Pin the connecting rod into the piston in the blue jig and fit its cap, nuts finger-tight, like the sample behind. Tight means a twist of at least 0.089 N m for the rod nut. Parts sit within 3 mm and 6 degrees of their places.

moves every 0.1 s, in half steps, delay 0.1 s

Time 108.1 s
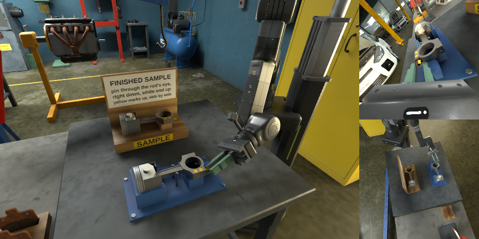C532 R522608352421533448468550580019e572504418

R523482553504512495513
R518478578509520491500
R512478604512528485500
R508474606510530484500
R505476608508532485500
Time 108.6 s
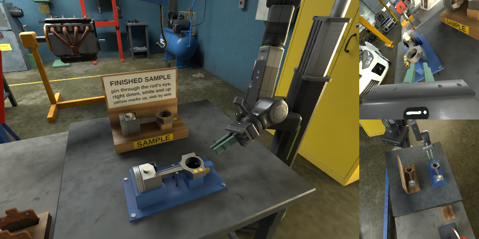C532 R527602373417544466489547588032e580492428

R503474609507532483500
R502472607504532482500
R501470606500534482500
R500470604497534481500
R497468603493536483500
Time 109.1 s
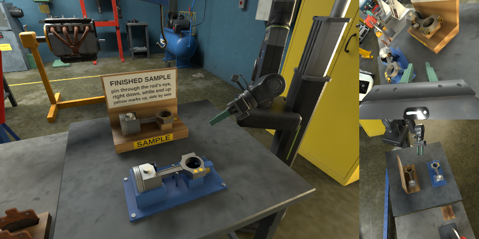C532 R527594402419559491523544587032e588479446

R495466602489538483500
R491466599485538481500
R487464597482540482500
R484466594478540484500
R479466590476542483500
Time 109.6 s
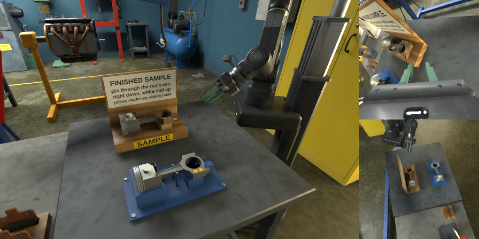C532 R524585428430571508558549565032e595471469

R472466585472544485500
R466470577471544488500
R458474571472544490500
R449478563470544491500
R440482554469544492500
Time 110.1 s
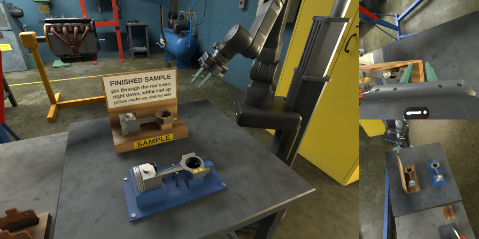C532 R514578449444582512582553521032e600469483

R431490545470542491500
R423500534470540491500
R415510522469538492500
R412520512469534492500
R409528502469532492500
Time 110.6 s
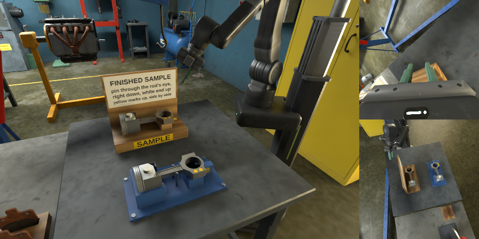C532 R493579457456590504586543474032e587471478

R408534492468530494500
R411540485468526494500
R416542481468522494500
R417544476467520497500
R420548472468520499500
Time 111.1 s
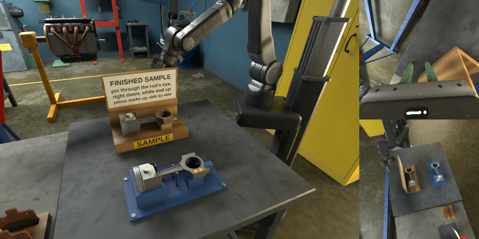C532 R469591452461591486578525443032e563479472

R421550469468520499500
R420552467466520500500
R425550469469518501500
R433546472471516501500
R451534476478512500500
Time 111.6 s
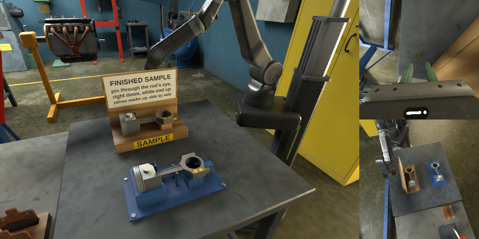C532 R447605444457584467566505425032e541493469

R472518485487508500500
R488506495494504501500
hold
hold
hold
hold
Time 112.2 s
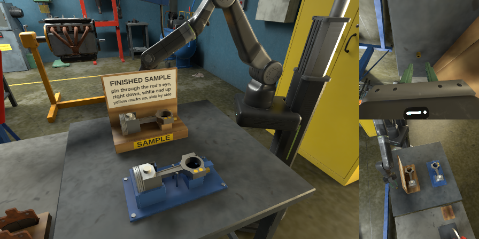C532 R443608442456582464564500423032e537496469

hold
R504498500
hold
R504498500
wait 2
R501500502
R501506502
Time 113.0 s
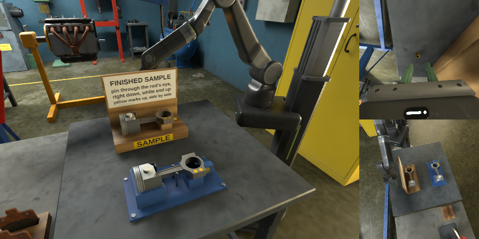C532 R443609441456582464564500423032e537496469

R500516500
R497526499498502501500
R494532497
R493530495500502500500
R495524494
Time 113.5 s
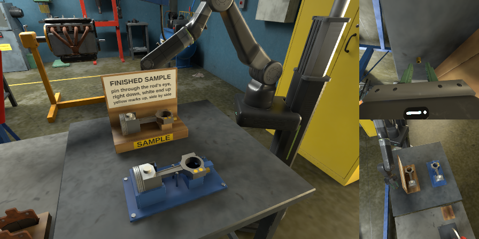C532 R442616440456582464563500422032e533501467

R495514496
R497508499
hold
hold
R501498502501500502468
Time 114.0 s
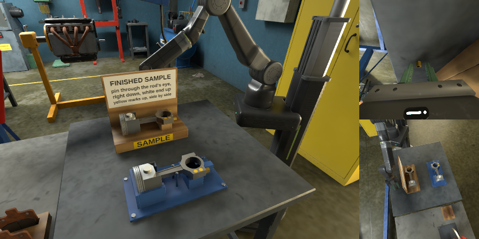C532 R441618440456582464563500422032e532503466

hold
R503498501
hold
hold
hold
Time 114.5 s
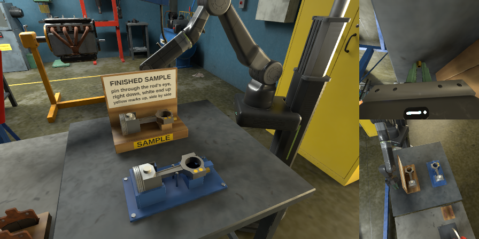C532 R441619440455582464563500422012e532503466

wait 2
R501494502
R504486503497502499500
R508474507496504497500
R513466516494510497500
R526468532486520494500
R541474548477528491500
